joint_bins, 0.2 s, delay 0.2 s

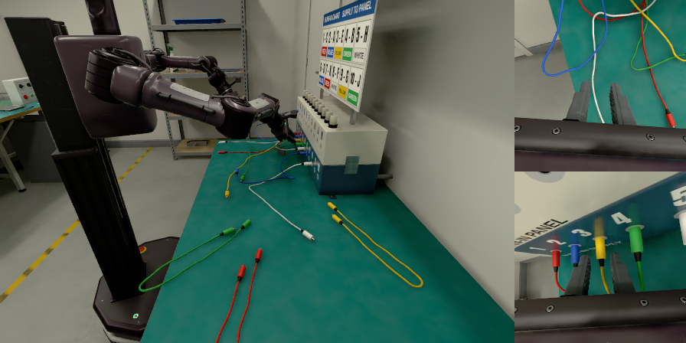R joints 67 17 -80 73 -34 -39 145, 691 37 66, 70 24 -67, -27 -79 -56, 24. L joints 90 77 -93 118 -52 -1 89, 513 238 137, 43 -37 -82, -65 -76 0, 24. Torso joints 636. Base. Camera 189 -916 449, 29 84 -46, 94 -34 -2

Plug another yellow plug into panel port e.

126 150 136 159 109 127 132 57 124 112 130 137 128 125 127 56 128 128 128 128
